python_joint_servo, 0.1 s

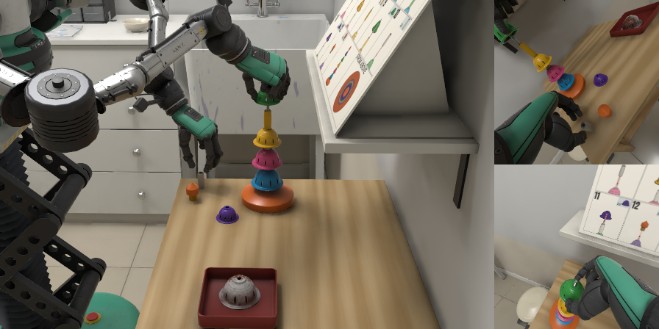R joints 77 32 -68 96 52 -65 71, 587 5 258, 0 43 -90, 100 -1 0, 24, tips 16 20 124, 15 72 126, 6 45 63, -10 43 56, -22 42 51. L joints 94 42 -121 121 28 -54 86, 429 64 63, 1 1 -100, -94 35 -1, 26, tips 15 -26 125, 24 -68 126, 6 -67 125, -10 -40 66, -21 -39 60. Torso joints 257. Base. Camera 590 -1102 653, -4 89 -45, 100 4 -1
right.servo_j([1.347, 0.562, -1.182, 1.681, 0.914, -1.132, 1.234])
right.gripper.move(0.024)
right.move_thumb(0.016, 0.020, 0.124)
right.move_index(0.015, 0.072, 0.126)
right.move_middle(0.006, 0.045, 0.063)
right.move_ring(-0.010, 0.043, 0.056)
right.move_little(-0.022, 0.042, 0.051)
left.servo_j([1.641, 0.736, -2.106, 2.110, 0.486, -0.941, 1.503])
left.gripper.move(0.026)
left.move_thumb(0.015, -0.026, 0.125)
left.move_index(0.024, -0.068, 0.126)
left.move_middle(0.006, -0.067, 0.125)
left.move_ring(-0.010, -0.040, 0.066)
left.move_little(-0.021, -0.039, 0.060)
torso.move(0.257)
base.move(0.000, 0.000, 0.000)

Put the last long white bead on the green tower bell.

right.servo_j([1.333, 0.561, -1.186, 1.677, 0.903, -1.118, 1.235])
right.gripper.move(0.009)
right.move_thumb(0.016, 0.032, 0.122)
right.move_index(0.017, 0.061, 0.123)
right.move_middle(0.006, 0.045, 0.062)
right.move_little(-0.021, 0.042, 0.050)
left.servo_j([1.618, 0.729, -2.107, 2.091, 0.465, -0.933, 1.510])
left.gripper.move(0.027)
left.move_ring(-0.010, -0.040, 0.065)
